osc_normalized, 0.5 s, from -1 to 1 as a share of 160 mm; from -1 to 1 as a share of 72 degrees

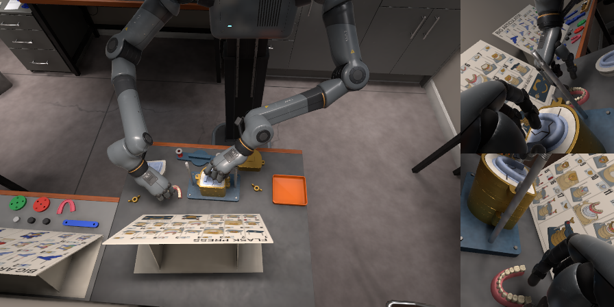R 577 -311 45, -1 0 -100, 62 79 0, 11, tips 17 27 124, 25 65 125, 6 44 75, -13 40 67. L 542 -115 113, 13 -19 -97, -56 80 -23, 8, tips 18 -29 107, 26 -64 109, 6 -44 75, -13 -40 67. Base. Camera 931 -74 926, -50 0 -86, 0 100 0

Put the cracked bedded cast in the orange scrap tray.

[0.000, 0.000, 0.000, 0.000, 0.000, 0.000, 0.77, 0.000, 0.000, 0.000, 0.000, 0.000, 0.000, 0.000, 0.000, 0.000, 0.000, 0.000, 0.000, -0.001, 0.006, -0.066, 0.000, 0.000, 0.000, 0.81, 0.000, 0.000, 0.000, 0.000, 0.000, 0.000, 0.000, 0.000, 0.000, 0.000, 0.000, 0.000, 0.000, 0.000, 0.000]
